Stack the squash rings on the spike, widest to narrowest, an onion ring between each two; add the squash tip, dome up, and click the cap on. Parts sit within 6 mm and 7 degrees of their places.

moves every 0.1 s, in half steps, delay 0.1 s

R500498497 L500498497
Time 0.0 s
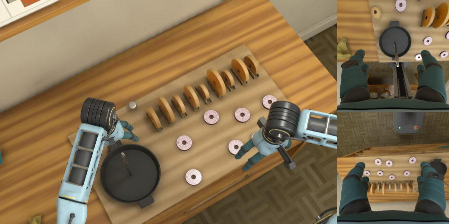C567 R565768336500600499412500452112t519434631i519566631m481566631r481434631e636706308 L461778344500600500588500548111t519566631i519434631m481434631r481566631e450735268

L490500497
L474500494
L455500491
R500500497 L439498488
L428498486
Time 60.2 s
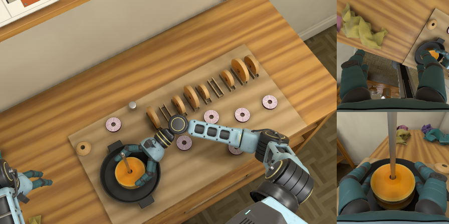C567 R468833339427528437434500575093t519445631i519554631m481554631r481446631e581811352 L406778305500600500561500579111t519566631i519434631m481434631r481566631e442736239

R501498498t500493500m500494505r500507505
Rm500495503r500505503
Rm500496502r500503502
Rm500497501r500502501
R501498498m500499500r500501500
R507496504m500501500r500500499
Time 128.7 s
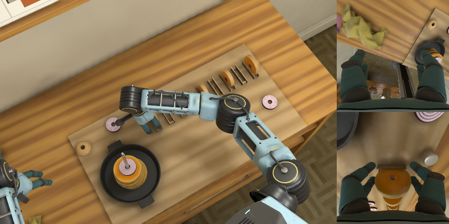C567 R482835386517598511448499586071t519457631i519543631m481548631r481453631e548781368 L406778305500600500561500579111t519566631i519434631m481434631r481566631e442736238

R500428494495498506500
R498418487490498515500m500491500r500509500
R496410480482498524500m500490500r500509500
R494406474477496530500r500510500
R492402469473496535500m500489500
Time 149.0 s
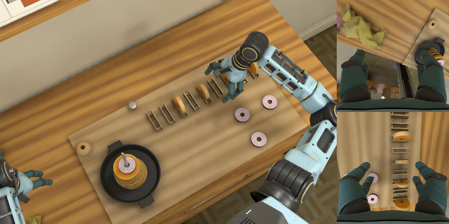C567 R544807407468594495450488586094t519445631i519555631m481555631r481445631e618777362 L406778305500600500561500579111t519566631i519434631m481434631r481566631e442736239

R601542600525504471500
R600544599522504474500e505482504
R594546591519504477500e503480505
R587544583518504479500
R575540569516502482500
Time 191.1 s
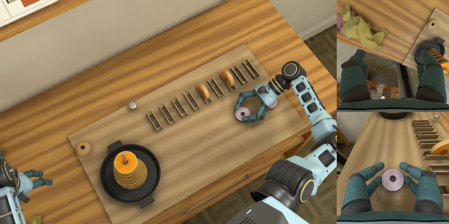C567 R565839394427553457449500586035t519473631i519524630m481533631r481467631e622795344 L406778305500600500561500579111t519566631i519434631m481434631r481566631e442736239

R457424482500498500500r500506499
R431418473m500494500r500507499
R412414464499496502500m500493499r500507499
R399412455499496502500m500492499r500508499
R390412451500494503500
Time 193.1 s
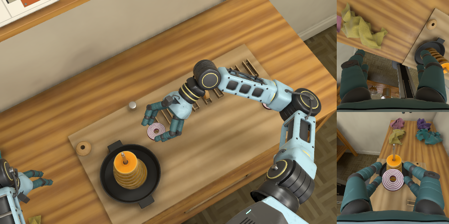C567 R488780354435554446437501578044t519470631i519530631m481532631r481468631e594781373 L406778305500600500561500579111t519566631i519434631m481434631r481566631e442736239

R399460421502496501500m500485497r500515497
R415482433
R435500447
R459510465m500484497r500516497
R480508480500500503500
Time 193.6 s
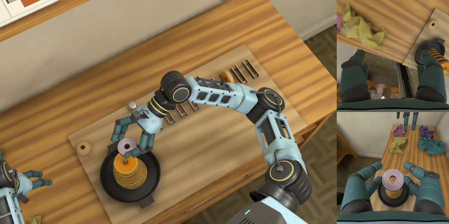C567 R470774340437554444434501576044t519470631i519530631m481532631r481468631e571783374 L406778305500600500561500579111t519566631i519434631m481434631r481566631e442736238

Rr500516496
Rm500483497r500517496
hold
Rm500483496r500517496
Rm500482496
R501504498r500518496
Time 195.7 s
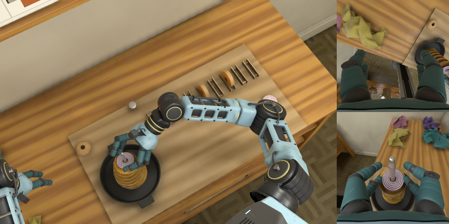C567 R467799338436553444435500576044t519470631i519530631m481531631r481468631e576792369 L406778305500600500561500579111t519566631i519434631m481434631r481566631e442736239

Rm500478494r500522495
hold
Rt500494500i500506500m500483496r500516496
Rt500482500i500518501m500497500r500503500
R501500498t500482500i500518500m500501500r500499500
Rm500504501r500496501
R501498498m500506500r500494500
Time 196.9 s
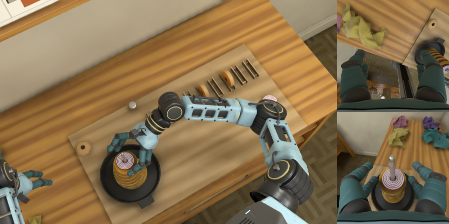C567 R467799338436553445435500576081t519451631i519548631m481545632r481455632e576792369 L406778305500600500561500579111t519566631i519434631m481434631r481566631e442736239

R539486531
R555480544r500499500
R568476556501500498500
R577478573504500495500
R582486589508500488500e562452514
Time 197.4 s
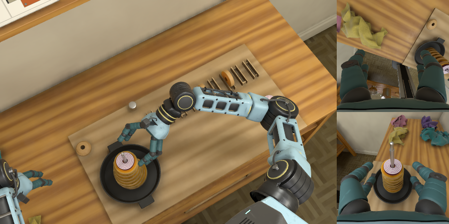C567 R476796346436553445435500576081t519451631i519548631m481549631r481451631e584789370 L406778305500600500561500579111t519566631i519434631m481434631r481566631e442736239

R585498604513502482500
R587506611516502475500
R587516617522504469500
R589522618526506464500
R590528616528506461500
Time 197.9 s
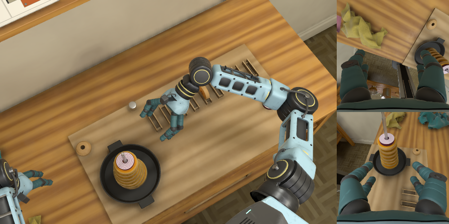C567 R493797367443567452436501577081t519451631i519548631m481549631r481451631e595780373 L406778305500600500561500579111t519566631i519434631m481434631r481566631e442736239

R588532615531506458500
R591538612531508455500
R592540610533508455500
R595544607533508455500
R596546603533508455500
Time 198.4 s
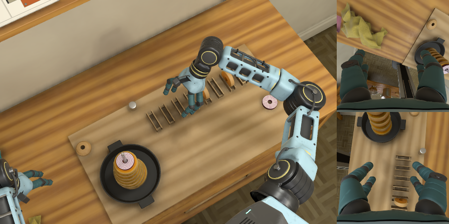C567 R510805391462587469440502580081t519451631i519548631m481549631r481451631e598773374 L406778305500600500561500579111t519566631i519434631m481434631r481566631e442736239

R599548600532508454500
R601550597532508454500
R602550593533508455500
R603550588531508458500
R601550581528506461500
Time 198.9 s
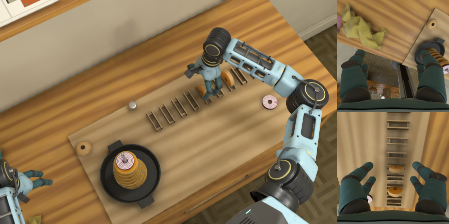C567 R530815411489599490445502584081t519451631i519548631m481549631r481451631e600770374 L406778305500600500561500579111t519566631i519434631m481434631r481566631e442736239

R596548572526506464500
R584540559523504470500
R569532546519504474500
R546520529
hold
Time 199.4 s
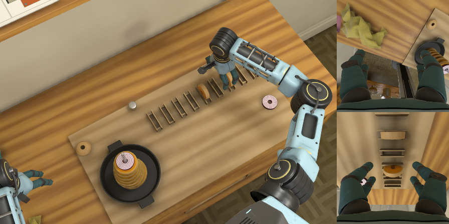C567 R546823424509599505448500585081t519451631i519548631m481549631r481451631e602769374 L406778305500600500561500579111t519566631i519434631m481434631r481566631e442736239

hold
hold
hold
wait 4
R500498494
hold
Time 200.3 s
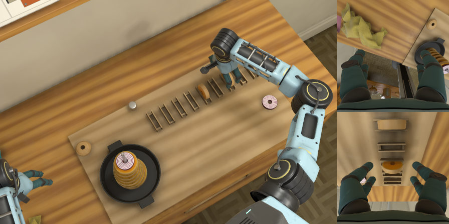C567 R549824426512599507449500586081t519451631i519548631m481549631r481451631e602769374 L406778305500600500561500579111t519566631i519434631m481434631r481566631e442736239

hold
R500498497
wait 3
R503510497t500501500m500499500r500501500
R503524497
R501542498
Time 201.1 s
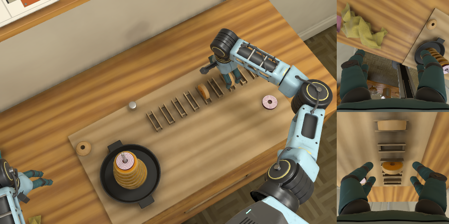C567 R549825426512599507449500586081t519452631i519548631m481549631r481451631e602769374 L406778305500600500561500579111t519566631i519434631m481434631r481566631e442736239

R500554497
R500558497
R501556496
R500542497
R501530496
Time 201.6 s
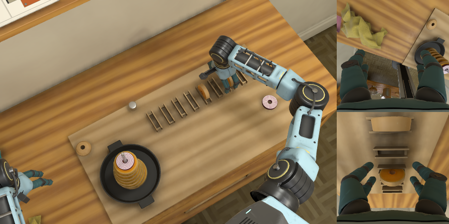C567 R549836426512599507449500586080t519452631i519548631m481548631r481452631e601772373 L406778305500600500561500579111t519566631i519434631m481434631r481566631e442736239

hold
hold
hold
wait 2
Rt500511500i500488500m500488500r500512500
hold
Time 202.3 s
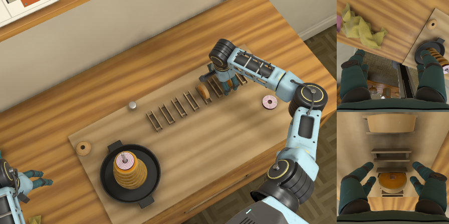C567 R549839426512599507449500586080t519452631i519548631m481548631r481452631e601773373 L406778305500600500561500579111t519566631i519434631m481434631r481566631e442736239

Rt500511500i500488500m500489500r500511500
Rt500503500m500494500
Rt500506499i500488499m500487499r500513499
Rt500511498i500481497m500478497r500522497
Rm500478496r500522496
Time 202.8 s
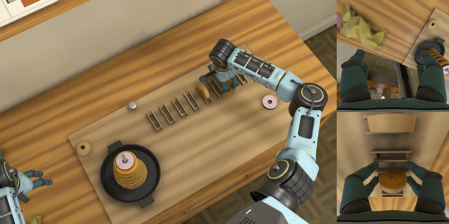C567 R549839426512599507449500586054t519464631i519534631m481538631r481461631e601773373 L406778305500600500561500579111t519566631i519434631m481434631r481566631e442736239

Rt500497501i500507501m500497500r500504500
R501496498r500504500
R501492498m500497500
R501484498t500497500m500495500r500506500
R500474497r500507500
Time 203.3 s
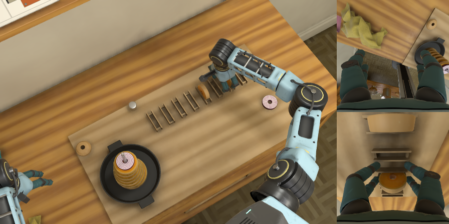C567 R549838426512599507449500586051t519466631i519533631m481538631r481461631e601773373 L406778305500600500561500579111t519566631i519434631m481434631r481566631e442736239

R501456496m500494500
R498440496m500493499r500508499
R487424491496500505500m500492499r500508499
R470412482492498509500m500491499r500509499
R451402474487498518500r500509499
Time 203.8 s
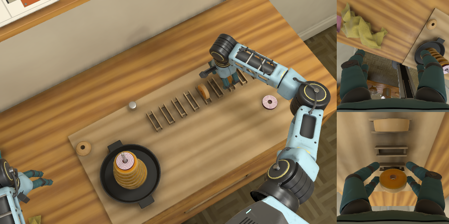C567 R548830426511599507448500586054t519465631i519535631m481539631r481462631e602771373 L406778305500600500561500579111t519566631i519434631m481434631r481566631e442736239

R436398464483498523500m500490499r500510499e478488510
R424396453480496530500m500489499
R417396443476496535500r500511499
R411400435472496539500m500488499
R408404429469496542500m500488498r500512498
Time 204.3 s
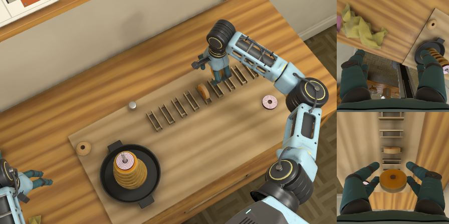C567 R535811419496600496447501585054t519465631i519535631m481538631r481462631e599768375 L406778305500600500561500579111t519566631i519434631m481434631r481566631e442736239

R406410425469496542500m500487498
R406416419468494544500
R405420414468494544500m500486498r500513498
R405426408467494545500m500486498
R406432401467494545500m500485498r500514498
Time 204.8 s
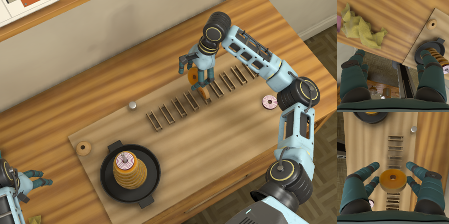C567 R517793404469592476444503583054t519465631i519535631m481538631r481462631e593770376 L406778305500600500561500579111t519566631i519434631m481434631r481566631e442736239

R408436398467496545500
R409442394467496545500m500484498r500515498
R409446391467496545500
R410452386467496545500m500483498r500516498e479542490
R411458382467494545500e479546487
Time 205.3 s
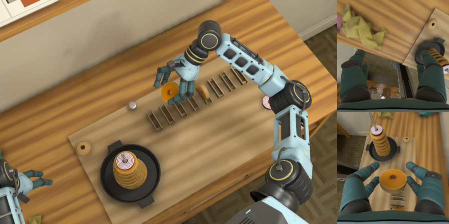C567 R498781384446572457440503580054t519465631i519535631m481538631r481463631e588775376 L406778305500600500561500579111t519566631i519434631m481434631r481566631e442736239

R415462378467494545500m500482498
R416468376467494545500r500517498
R421476377468496544500m500482498
R427484380469496542500m500481497r500518498
R436492387470498538500
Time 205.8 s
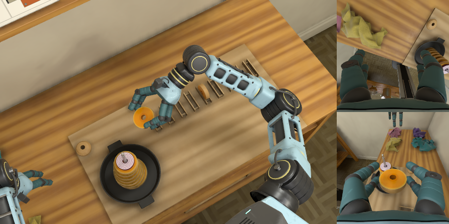C567 R481773361431544442436502577054t519465631i519535631m481537631r481462631e584785373 L406778305500600500561500579111t519566631i519434631m481434631r481566631e442736239

R444502397474498533500m500481497r500519498
R456512413478498529500m500480497
R468520430483498523500r500520498
R481518455
R492512475494500508500m500479497r500520497
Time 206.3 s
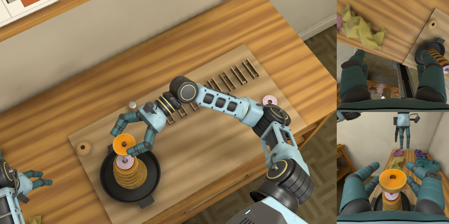C567 R470773342426519436434500575054t519465631i519535631m481537631r481463631e579797366 L406778305500600500561500579111t519566631i519434631m481434631r481566631e442736239

Rr500521497
hold
Rm500478496r500522496
hold
hold
Rm500477496
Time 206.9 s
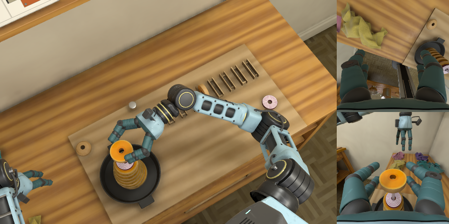C567 R469775339425514435434500575054t519465631i519535631m481537631r481463632e578799364 L406778305500600500561500579111t519566631i519434631m481434631r481566631e442736239

Rr500523495
Rm500477495
Rm500476495
Rr500523495
Rr500524495
Rm500475495
hold
Rm500475494r500525494
R501502498m500474494
R501508498
R501516498
R503524497r500525494
R503534497m500473494r500526494
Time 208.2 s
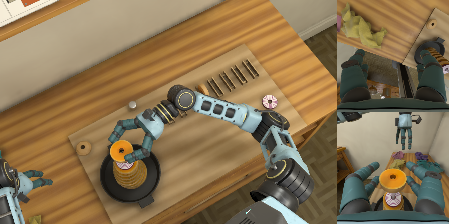C567 R468776339425514435434500576054t519465631i519535631m481537631r481463631e579800364 L406778305500600500561500579111t519566631i519434631m481434631r481566631e442736239

R503544497
R501556498m500473493r500526493
R501570498m500472493
R501576498
R501572498m500472493r500527494
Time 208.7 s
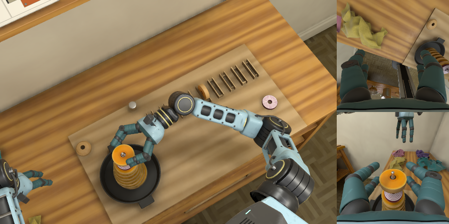C567 R469787339425514435434500575054t519465631i519535631m481537631r481463631e581803360 L406778305500600500561500579111t519566631i519434631m481434631r481566631e442736239

R501558498
R503540497m500471493
R503524497r500528494
Rm500471492r500528493
hold
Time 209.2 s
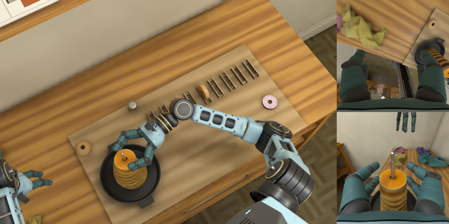C567 R469796339425514435434500576054t519465631i519535631m481537631r481463631e582806357 L406778305500600500561500579111t519566631i519434631m481434631r481566631e442736239

Rm500470492r500529493
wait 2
R501500498t500488500i500512500m500482497r500517498
Rt500483500i500517500m500489500r500510501
Rm500492500r500508501
R501498498m500494501r500506502
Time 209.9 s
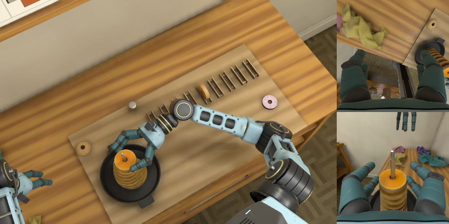C567 R469797339425514435434500576078t519452631i519546632m481537631r481462632e582807357 L406778305500600500561500579111t519566631i519434631m481434631r481566631e442736239

Rm500497501r500504501
Rm500499501r500501501
Rm500502500r500499500
R503498500m500504500r500497500
R509496505m500506500r500495499
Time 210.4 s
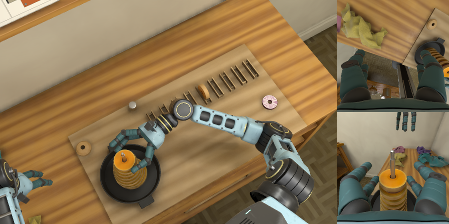C567 R468797339425514435434500576088t519448631i519552631m481540633r481460633e582806357 L406778305500600500561500579111t519566631i519434631m481434631r481566631e442736239

R517494511m500508499r500492499
R530492520m500509499r500490499
R542486531m500508499r500492499
R555480544r500495499
R567476554
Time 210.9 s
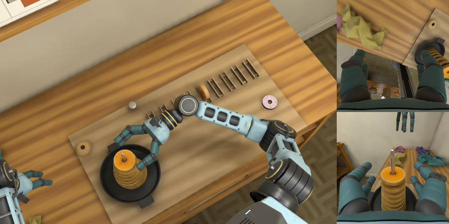C567 R473796343425514435435500576088t519448631i519552631m481550632r481450632e585806357 L406778305500600500561500579111t519566631i519434631m481434631r481566631e442736239

R583478563500500500500e562472511
R598486568501502498500
R612496569503506497500
R619508570504508495500
R627518569504510493500
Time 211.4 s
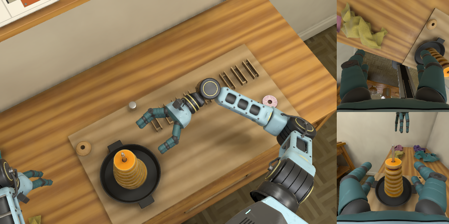C567 R490793356424515437437500577088t519448631i519552631m481552632r481448631e598800358 L406778305500600500561500579111t519566631i519434631m481434631r481566631e442736239

R629524568504512493500
R630530566505514491500
R631534565505516491500
R631540565505518488500
R633544563506518487500
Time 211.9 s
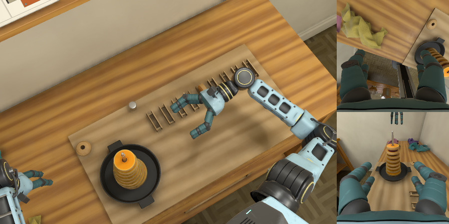C567 R515798371419521446445501583088t519448631i519552631m481552632r481448631e616796351 L406778305500600500561500579111t519566631i519434631m481434631r481566631e442736239

R632548561506520487500
R632548561506520487500e540490456
R632550558506520487500
R632552558506520484500
R631554556506520484500
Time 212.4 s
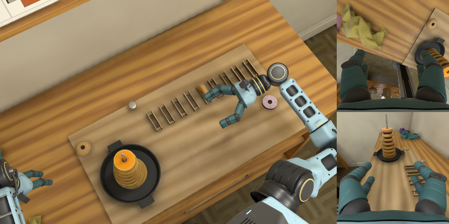C567 R541808384414530459457501590088t519448631i519552631m481552632r481448631e625795340 L406778305500600500561500579111t519566631i519434631m481434631r481566631e442736239

R631554556505522485500
R631554556506520487500e516486487
R631556556506520487500e513484498
R628556554505518488500e509482508
R622554551505518488500
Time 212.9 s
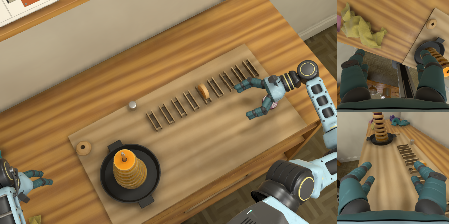C567 R566819396412538472470501595088t519448631i519552631m481552632r481448631e629793336 L406778305500600500561500579111t519566631i519434631m481434631r481566631e442736239

R613550546503516490500
R603544543505514491500
R588538536504510493500
R570532529504508493500
R545520518
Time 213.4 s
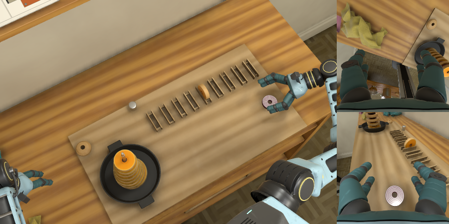C567 R586828405412543481479500598088t519448631i519552631m481552632r481448631e628791340 L406778305500600500561500579111t519566631i519434631m481434631r481566631e442736239

R525510508501504496500
hold
hold
hold
hold
R500510497t500505500i500496500m500496500r500504500
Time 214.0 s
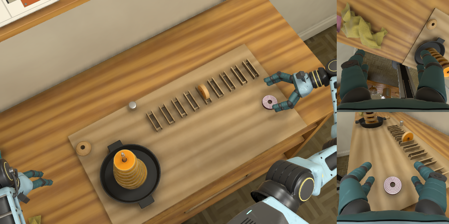C567 R590830407412545483481500598088t519448631i519552631m481552632r481448631e628790342 L406778305500600500561500579111t519566631i519434631m481434631r481566631e442736239

R500520497
R500536497t500505500i500496500r500504500
R500546497t500505500i500496500m500496500r500504500
R501546496t500504500i500496500m500496500r500504500
R501540496i500496500r500504500
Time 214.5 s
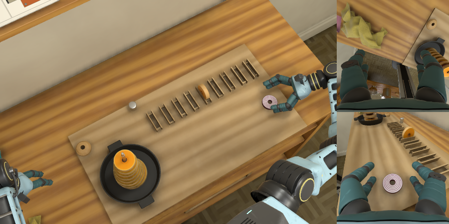C567 R590836407412545483481500598077t519455631i519547631m481547631r481453631e626791344 L406778305500600500561500579111t519566631i519434631m481434631r481566631e442736239

R501530496i500499500m500500499r500501500
R500518497t500505500i500493500m500493500r500507500
R500510497t500501500i500498500m500498500r500502500
Rt500504500i500493500m500493500r500507500
Rt500498500i500501500m500501500r500499500
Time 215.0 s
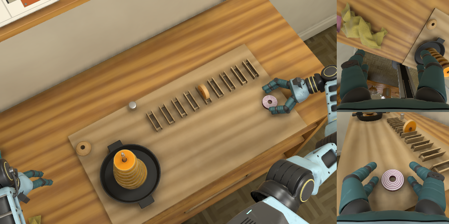C567 R590841407412545483481500598067t519459631i519542631m481542631r481458631e624793345 L406778305500600500561500579111t519566631i519434631m481434631r481566631e442736239

hold
hold
Rt500512500i500489500m500489500r500511500
R500500497t500505500i500493500m500493500r500507500
Rt500509499i500485498m500484498r500515498
Rt500515496i500476494m500474494r500524494
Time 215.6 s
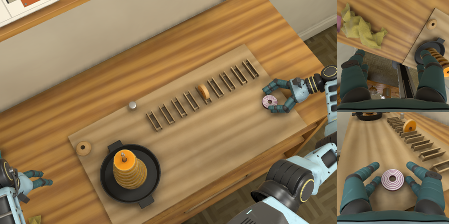C567 R590841407413545483481500598055t519465631i519535631m481537631r481465631e624793345 L406778305500600500561500579111t519566631i519434631m481434631r481566631e442736239

Rt500517497i500476494m500473494r500525494
Rt500515497i500480494m500474493r500526493
Rt500493502i500512503m500497500r500502500
R501496498r500502501
R501490498m500496501
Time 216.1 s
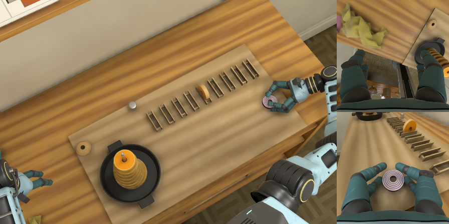C567 R590841407413545483481500598025t519477629i519517628m481533631r481468631e624793345 L406778305500600500561500579111t519566631i519434631m481434631r481566631e442736239

R500480497t500496501
R500462497m500495500r500505500
R495446496m500494499r500506499e520482488
R479440497
R456438496500498500500m500493499r500507499
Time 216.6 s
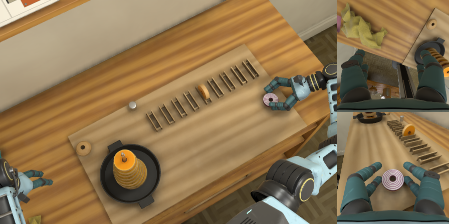C567 R590836407413546483481500598044t519470631i519530631m481533632r481467632e626791344 L406778305500600500561500579111t519566631i519434631m481434631r481566631e442736239

R427440496500496500500r500508499
R406440490m500492499
R387440485500494503500r500509498
R376440479500494503500m500491498
R367438474500492503500m500490498r500510498e496502505
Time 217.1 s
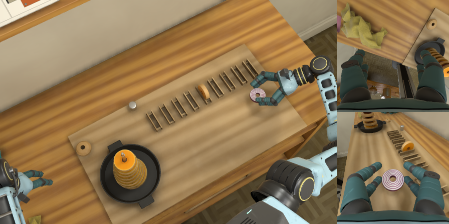C567 R574824406413546481478500598044t519470631i519530631m481533632r481467631e628791341 L406778305500600500561500579111t519566631i519434631m481434631r481566631e442736239

R364438468500492503500e494498513
R364440462500490503500m500489498r500510498
R365440458500490503500r500511498
R366440454500490503500m500489498
R367438449500490500500m500488498r500512498
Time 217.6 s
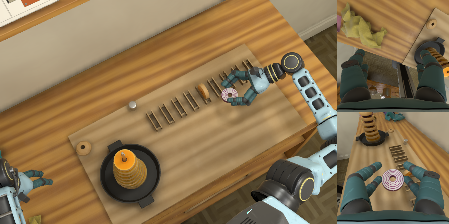C567 R548813400415546475472500596044t519470631i519530631m481532631r481467631e627791343 L406778305500600500561500579111t519566631i519434631m481434631r481566631e442736239

R368438445500490500500e482480545
R372436441502488501500m500487498e479472553
R374436435500488503500r500513498e475466557
R377434432500488503500e472458560
R381434427500488503500m500486497r500514498e468448565
